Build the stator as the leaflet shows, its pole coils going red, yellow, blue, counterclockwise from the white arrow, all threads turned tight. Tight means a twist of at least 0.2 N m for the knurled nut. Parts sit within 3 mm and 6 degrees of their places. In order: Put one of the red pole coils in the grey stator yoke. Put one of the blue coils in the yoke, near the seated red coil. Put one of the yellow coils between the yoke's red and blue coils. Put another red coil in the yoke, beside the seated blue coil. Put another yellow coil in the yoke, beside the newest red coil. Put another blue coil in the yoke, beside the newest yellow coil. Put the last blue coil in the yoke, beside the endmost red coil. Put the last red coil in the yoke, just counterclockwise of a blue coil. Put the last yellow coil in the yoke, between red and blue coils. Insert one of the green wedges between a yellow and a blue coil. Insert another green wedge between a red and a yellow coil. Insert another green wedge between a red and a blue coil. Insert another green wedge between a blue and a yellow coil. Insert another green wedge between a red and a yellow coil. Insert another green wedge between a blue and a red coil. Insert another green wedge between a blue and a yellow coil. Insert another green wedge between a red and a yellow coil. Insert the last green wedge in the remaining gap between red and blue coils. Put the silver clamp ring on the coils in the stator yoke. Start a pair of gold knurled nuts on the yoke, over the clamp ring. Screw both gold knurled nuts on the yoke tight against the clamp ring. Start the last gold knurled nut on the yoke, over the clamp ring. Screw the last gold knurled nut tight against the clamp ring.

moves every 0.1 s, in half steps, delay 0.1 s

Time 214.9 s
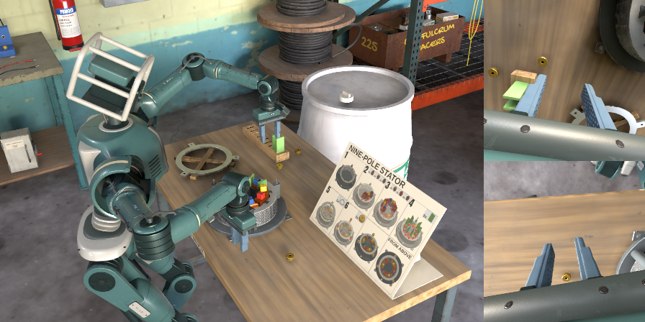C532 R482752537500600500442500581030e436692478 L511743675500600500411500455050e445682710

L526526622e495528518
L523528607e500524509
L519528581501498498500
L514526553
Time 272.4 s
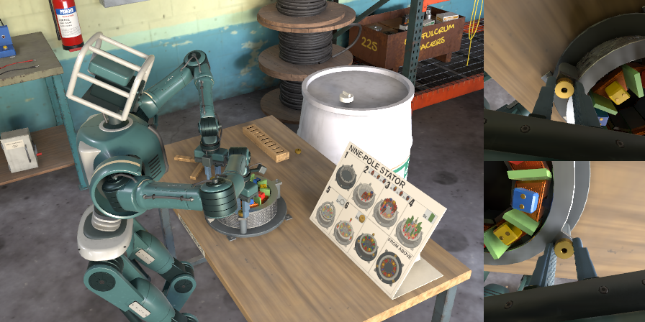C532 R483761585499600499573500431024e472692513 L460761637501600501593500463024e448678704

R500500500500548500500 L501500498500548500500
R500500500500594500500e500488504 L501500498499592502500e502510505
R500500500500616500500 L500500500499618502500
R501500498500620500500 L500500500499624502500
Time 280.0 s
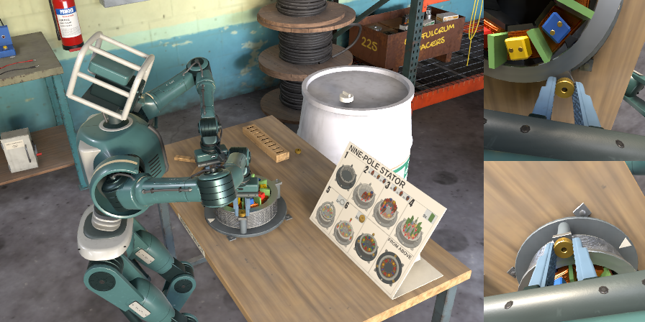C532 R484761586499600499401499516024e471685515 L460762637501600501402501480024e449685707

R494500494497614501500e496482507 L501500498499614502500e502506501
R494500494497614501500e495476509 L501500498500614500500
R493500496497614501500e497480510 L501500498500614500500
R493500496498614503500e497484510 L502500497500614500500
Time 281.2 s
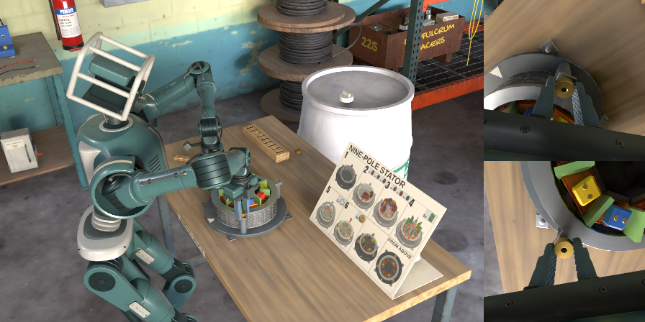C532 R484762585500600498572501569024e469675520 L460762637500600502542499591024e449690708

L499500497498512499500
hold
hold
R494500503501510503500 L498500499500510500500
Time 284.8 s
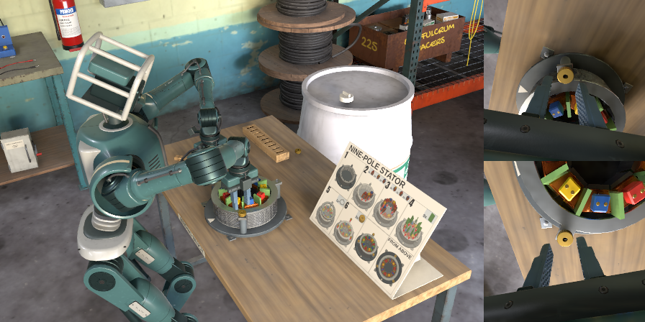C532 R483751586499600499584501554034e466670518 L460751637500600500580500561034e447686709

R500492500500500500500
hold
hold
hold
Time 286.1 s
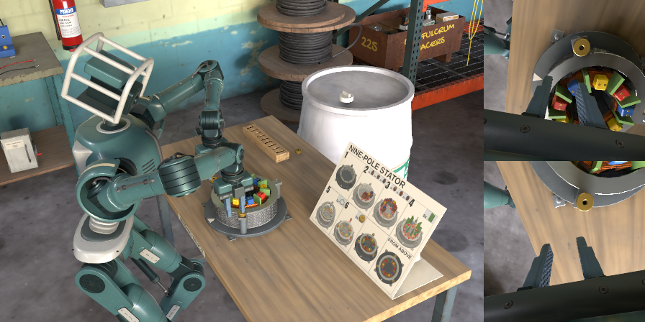C532 R478749569500600500592500540034e451669506 L463749623500600500588500547034e459685699

B493495422
B493495420
B493495420
B494496423
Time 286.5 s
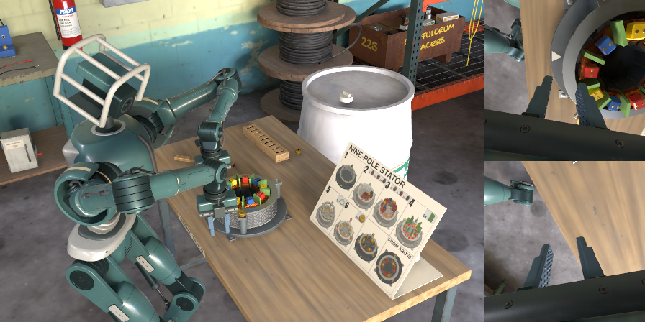C532 R467749549500600500598500521034e426669491 L463749605500600501596500529034e476685678

B494496427
R500500500 B495496433
B495496442
B496497452
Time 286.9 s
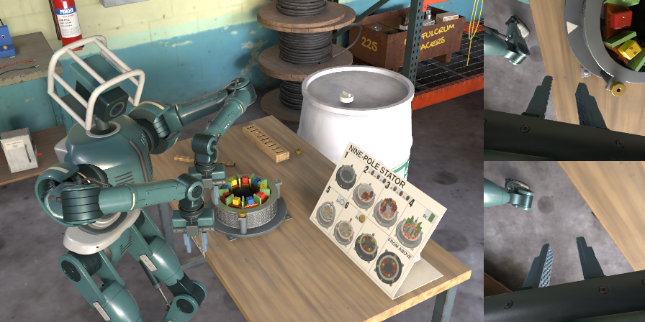C532 R450749529500600500600500497034e399669483 L459749584500600501600500506034e488685654

B497498464
B498499477
B499499490
hold
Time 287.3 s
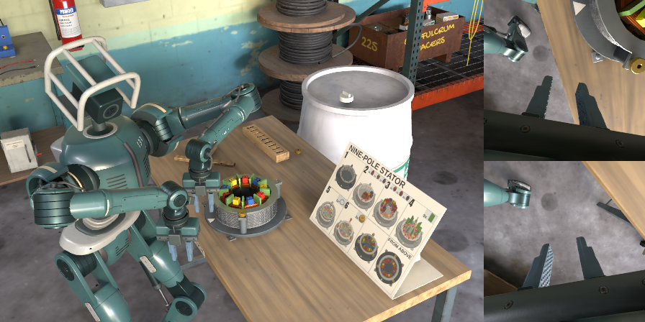C532 R441749522500600500599500488034e384669481 L456749577500600501600500496034e492685641

hold
hold
hold
hold
L508500514500490500510
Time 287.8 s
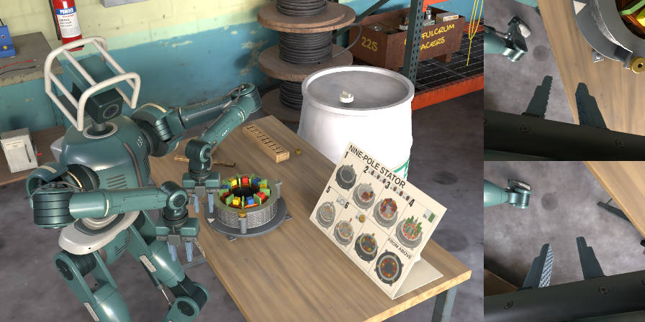C532 R441749522500600500599500488034e384669481 L456749577500600500600500497034e492685641

L521500532500478500500
L541502562500456500500
L555504586500436500500
L565504601500418500500e467526640
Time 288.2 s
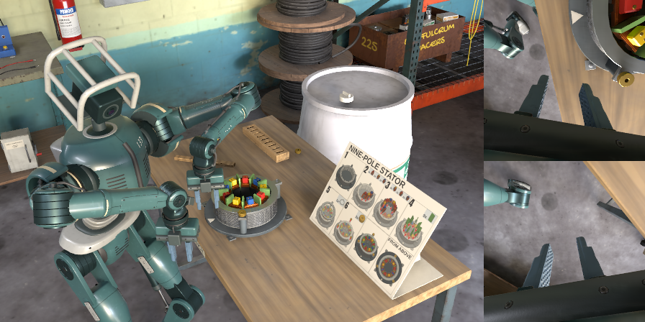C532 R441749522500600500599500488034e384669481 L459749581500600500600500507044e492687650

L570504608500408500500e450532642
L569504605500402500500e440540632
L568506604502400501500e434544614
L566506599503398499500
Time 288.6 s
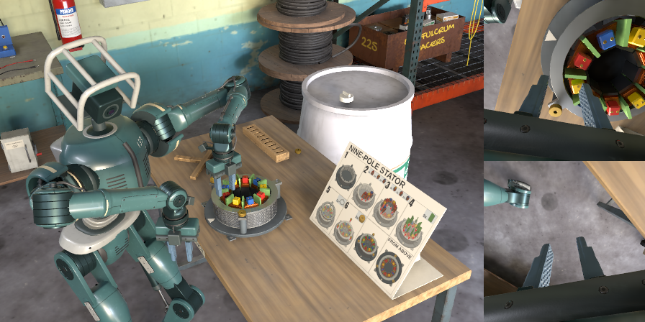C532 R441749522500600500599500488034e384669481 L474750605500600499572501569044e482694680

L565504596503398499500
L562506594503398499500
L563506592500398500500
L561506592501398498500
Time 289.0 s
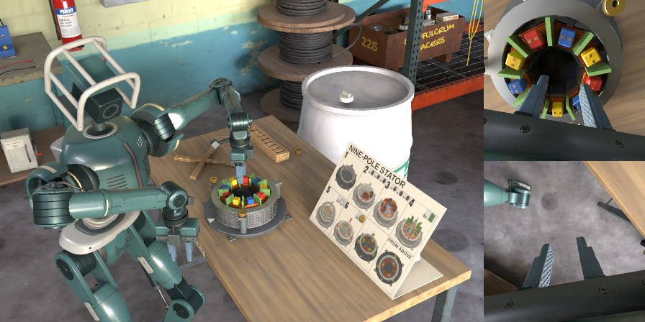C532 R441749522500600500599500488034e384669481 L486751626499600500507500600044e468703698

L562508590503400499500
L560508589502400501500
L560508589500400500500e465522517
L559508591501398498500e468522516
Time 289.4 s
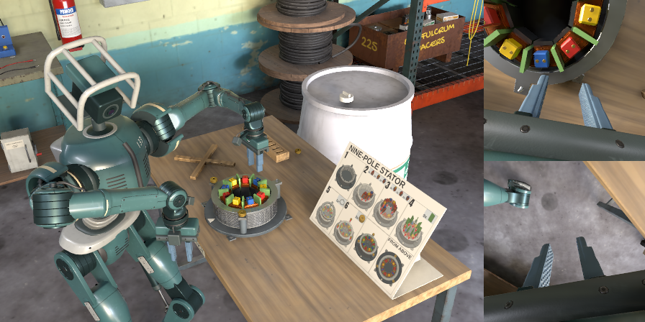C532 R441749522500600500599500488034e384669481 L497753643500600500446500584044e456709706

L559510588503398499500e477514512
L560512589502400501500e488510505
L561512592500400500500e495508502
L562512594500400500500
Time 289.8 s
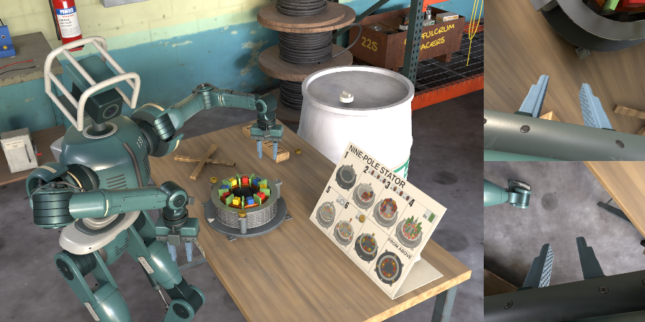C532 R441749522500600500599500488034e384669481 L510755664499600500402500518044e452713708

L563516597501398498500
L567518597501398498500
L568520600501400498500
L569524605500402500500
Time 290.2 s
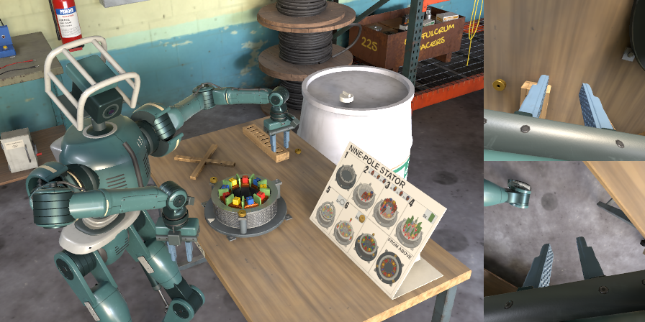C532 R441749522500600500599500488034e384669481 L522758684500600499415499447044e452712708

L569530605501404498500
L564538598503414499500
L556544584503428499500
L541542557501450498500
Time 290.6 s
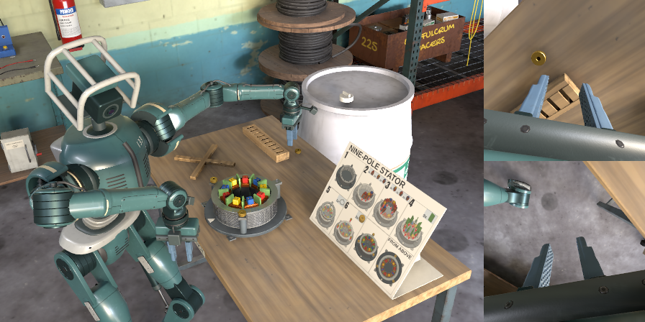C532 R441749522500600500599500488034e384669481 L535765705499600499468499405044e461707703

L525534530501470498500
L511520509501486498500
hold
hold
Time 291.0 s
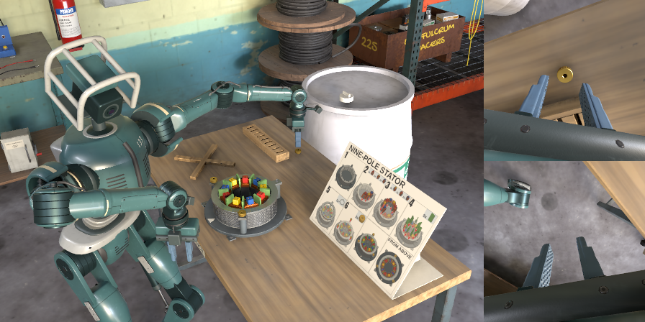C532 R441749522500600500599500488034e384669481 L540772714499600500494500400044e469706697

hold
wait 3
L500502500
hold
hold
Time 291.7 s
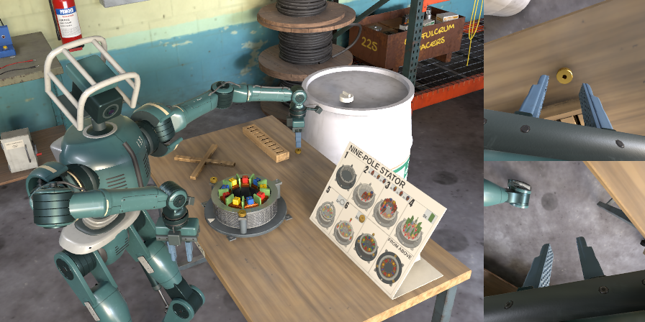C532 R441749522500600500599500488034e384669481 L541772713500600500494500400044e469706697

hold
L501508498
L501520498
L500536500
L500546500
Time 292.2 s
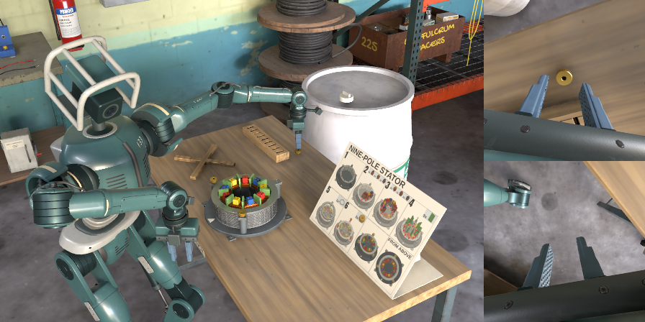C532 R441749522500600500599500488034e384669481 L541774713500600500494500400044e469706697

L500540500
L500528500
L500514500
hold
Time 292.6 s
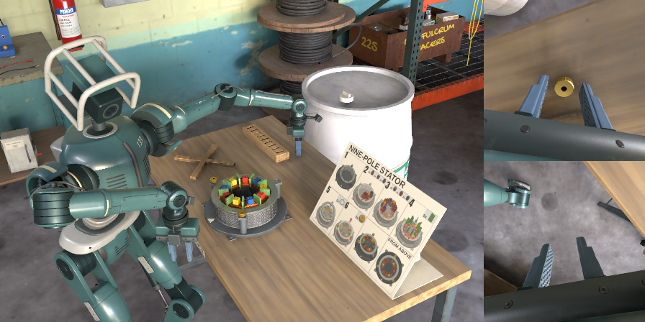C532 R441749522500600500599500488034e384669481 L541782713500600500494500400044e471708695

hold
L500498500500500500460
L500498500500500500460
L500500500500500500460
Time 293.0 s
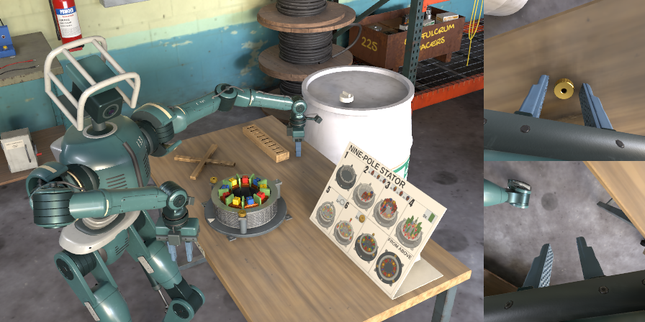C532 R441749522500600500599500488034e384669481 L541782713500600500493500400044e471708695

hold
hold
hold
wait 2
L500484500
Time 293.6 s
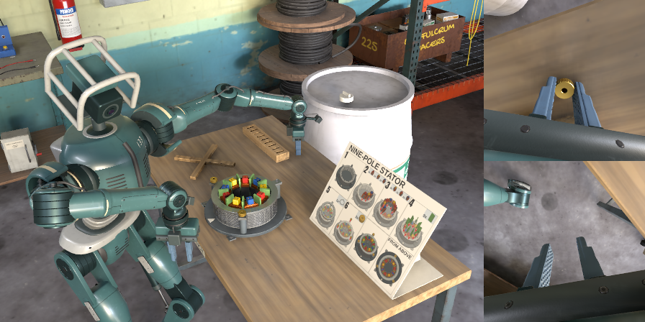C532 R441749522500600500599500488034e384669481 L541782713500600500493500400024e471708695

L498466495500496500500
L491440475500480500500
L483424449500462500500
L475422422498446499500
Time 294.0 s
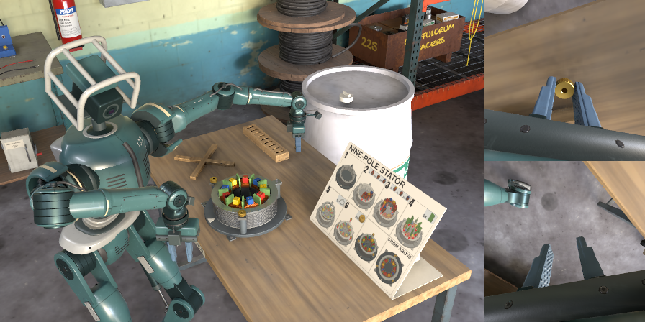C532 R442749522500600500599500488034e384669481 L540776711500600500499500400024e468707698

L467432404497434501500
L462444392497428501500
L462454384497424501500
L461462382496420503500
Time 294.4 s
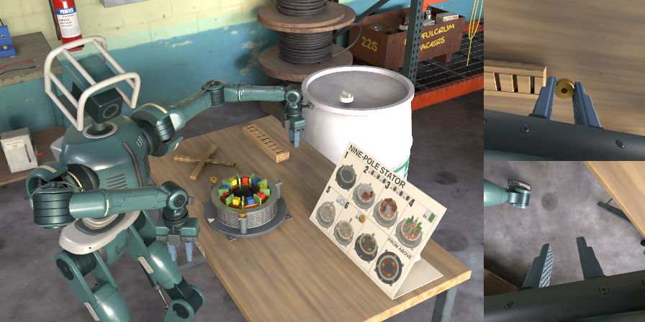C532 R441749522500600500599500488034e384669481 L534761693501600501542500409024e460707703

L459466381496418503500
L458470378498420503500
L458474378498422503500
L458480378496424503500
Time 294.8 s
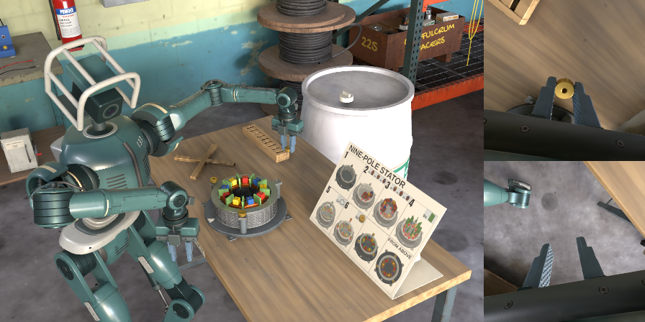C532 R441749522500600500599500488034e384669481 L527753669501600501585499447024e461707703

L458484378496428503500
Re500502500 L461490389499440502500e538480469
L468496406499452502500e534478468
L478502433497468501500
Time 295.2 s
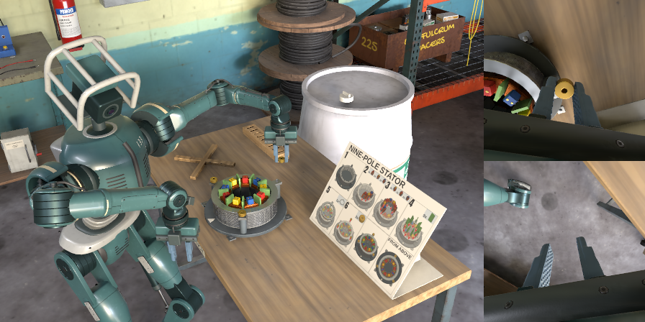C532 R441749522500600500599500488034e384669481 L519750644501600501600499494024e468704697

L485510457499480502500
L493508480499490502500
L497504494
hold
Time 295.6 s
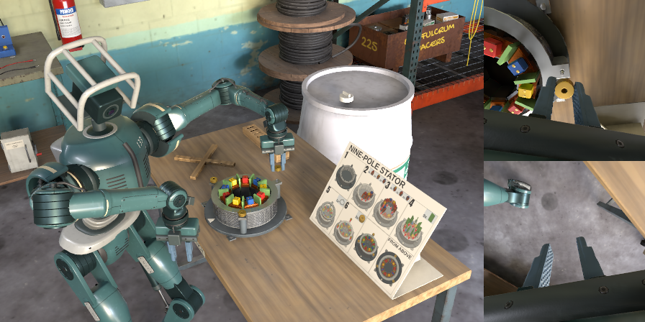C532 R441749522500600500599500488034e384669481 L516751634500600501599500511024e472701694

hold
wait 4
L502498501
hold
hold
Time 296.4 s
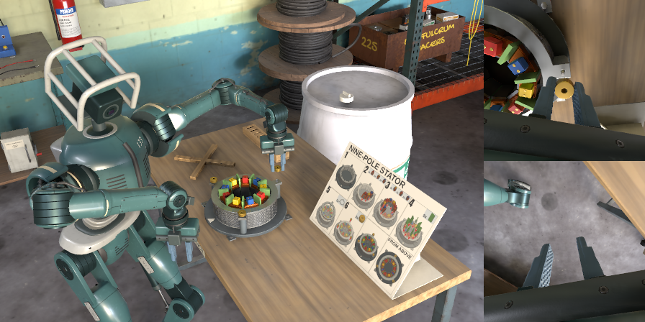C532 R441749522500600500599500488034e384669481 L516751634500600500599500511024e472701694

L500500500
L500502500
L497508501
L497512501
L497512501
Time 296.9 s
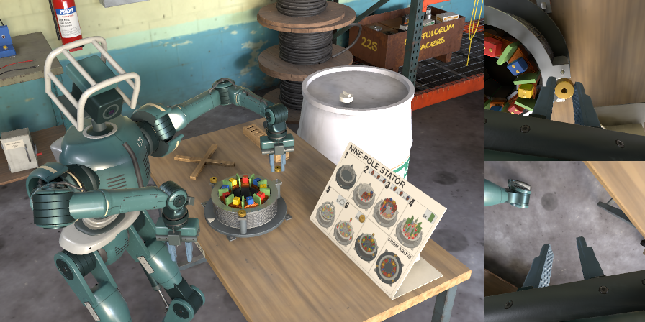C532 R441749522500600500599500488034e384669481 L516751634500600500599500511024e472701694

L498510499
L498510499
L498512499
L500512500
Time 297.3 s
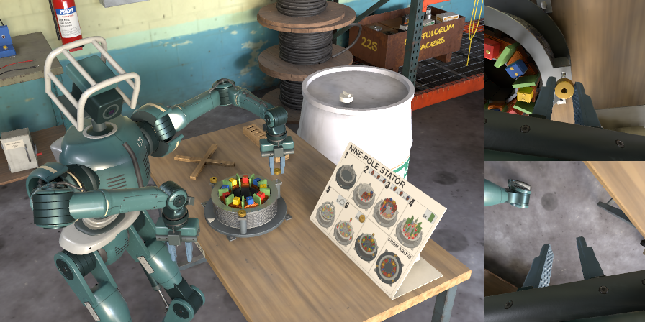C532 R441749522500600500599500488034e384669481 L516754634500600500599500511024e472702694

L499512502
L497510501
L498510499
L500510500
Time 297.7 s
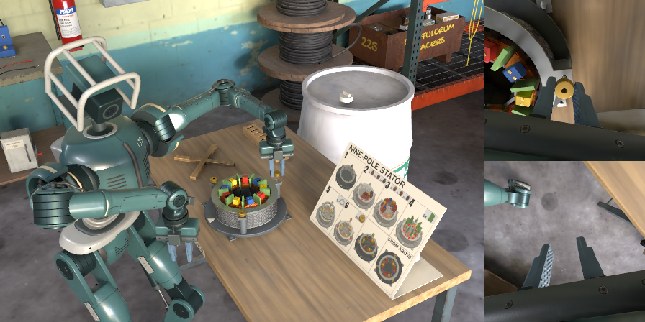C532 R441749522500600500599500488034e384669481 L515756634500600500599500511024e471702694

L500512500
L500512500
L500512500
L500512500
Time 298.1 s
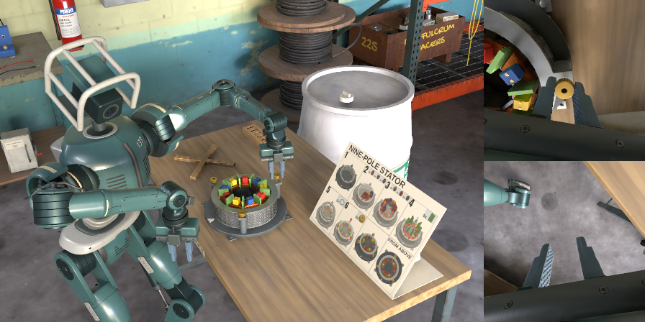C532 R441749522500600500599500488034e384669481 L515759634500600500599500511024e471703694

L500512500
L500512500
L500508500
hold
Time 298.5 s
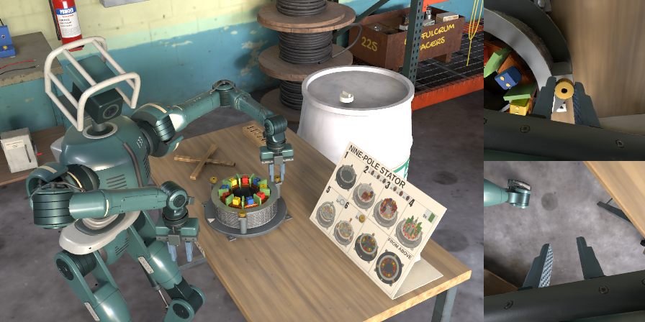C532 R441749522500600500599500488034e384669481 L515761634500600500599500511024e471703694

hold
L500504500501550498500
L500504500501598498500
L500504500501622498500
L500504500501624498500
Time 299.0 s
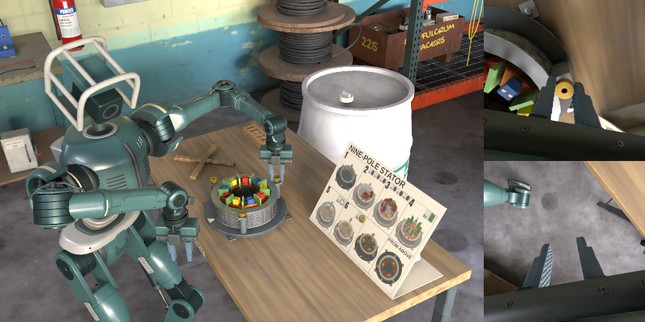C532 R441749522500600500599500488034e384669481 L515761634501600500598499478024e471703694

L500504500501626498500e497498501
L500504500501626498500
L498504499501626498500
L498504499501626498500
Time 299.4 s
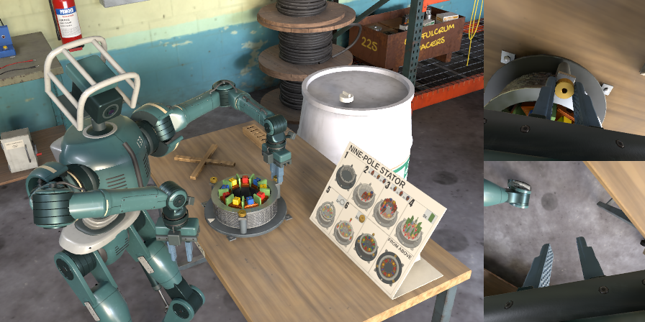C532 R441749522500600500599500488034e384669481 L515761634501600500545500411024e471703694

L498504499501626498500
L498504499501626498500
Re500502500 L499504502501624498500e500494500
L499504502503624499500
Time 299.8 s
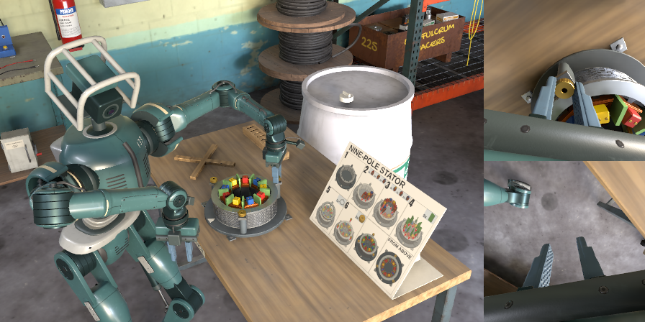C532 R441749522500600500599500488034e384669481 L516761634502600500469500405024e471704695

L499504502503626499500
L499504502503626499500
L499504502503624499500
L499504502504624497500
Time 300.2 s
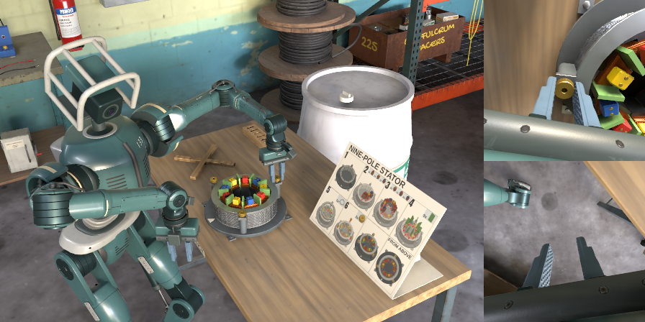C532 R441749522500600500599500488034e384669481 L515761634501600499407500464024e471703695

L499504502502626497500
L500504500502626497500
L500504500501624498500
L500504500501624498500e499496497
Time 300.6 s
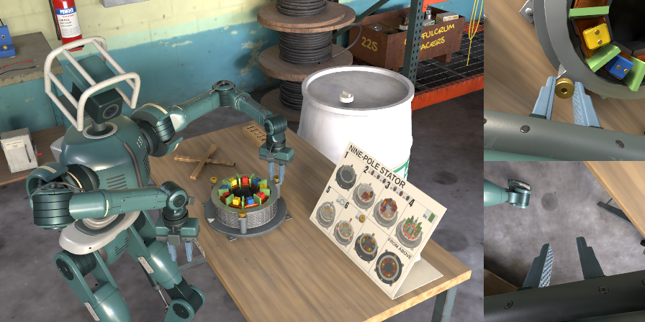C532 R441749522500600500599500488034e384669481 L515761634500600500419501559024e471704695

L500504500501626498500
L500504500501626498500
L500504500501624498500
L500504500501616498500
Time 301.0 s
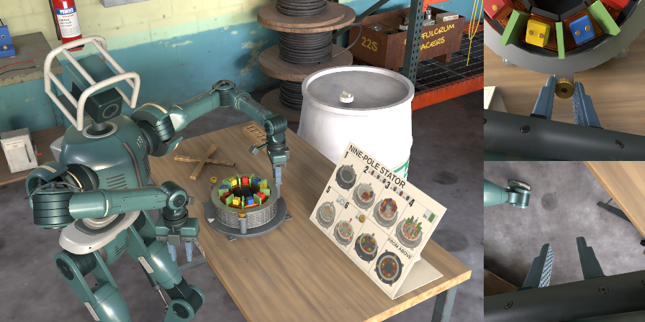C532 R441749522500600500599500488034e384669481 L515761634500600500495500600024e471703694

L500504500501576498500
hold
L500504500500506500500
hold
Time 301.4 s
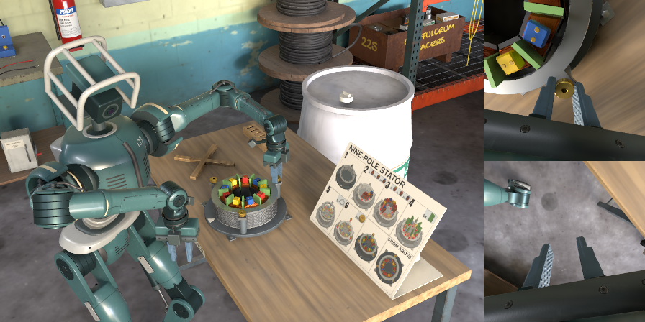C532 R441749522500600500599500488034e384669481 L515761634501600500548500588024e471704694

hold
L500500500
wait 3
L500500500500500500510
L500500500500500500509
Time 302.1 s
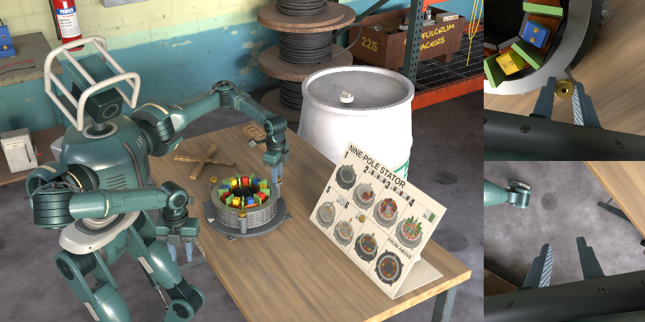C532 R441749522500600500599500488034e384669481 L515761634501600500548500587024e471704694

hold
hold
L500500500500496500500
L500500500500460500500
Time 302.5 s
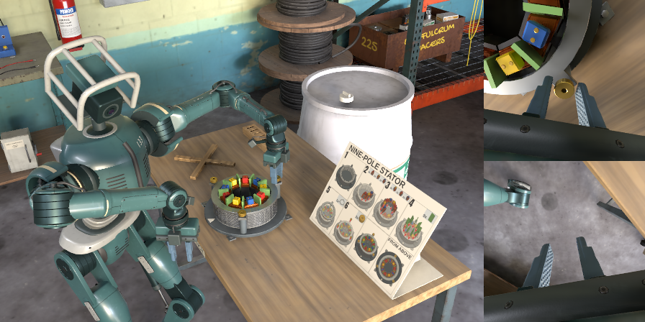C532 R441749522500600500599500488034e384669481 L515761634501600500548500588033e471704695

L500502500499416502500
L500502500499388502500
L500502500499380502500
L500500500500378500500
